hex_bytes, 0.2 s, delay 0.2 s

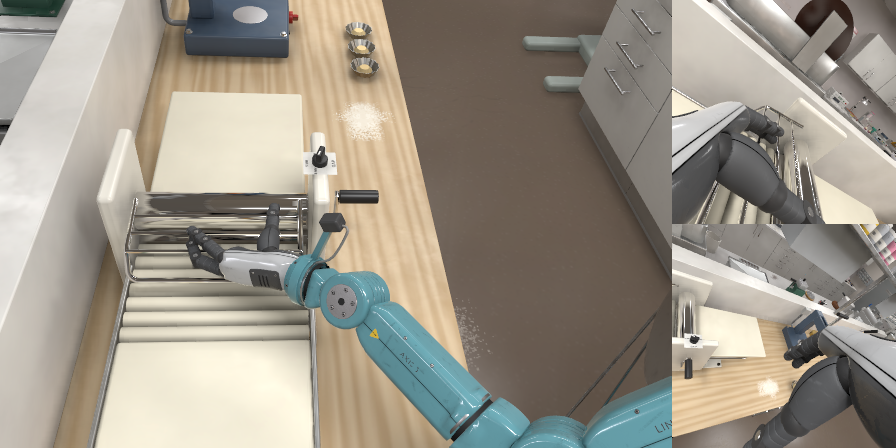R 267 255 691, 0 100 0, -75 0 66, 96, tips 15 -12 123, 21 106 124, 4 106 125. L -100 614 561, -33 17 93, 92 -14 35, 96, tips 15 12 123, 21 -106 124, 6 -105 125. Camera 1749, 5 73 68, 100 -7 0

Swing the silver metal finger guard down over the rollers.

8008008008008008000008008008008008008008008008007FB7FA8087EA8237FC000800800800800800800800800800
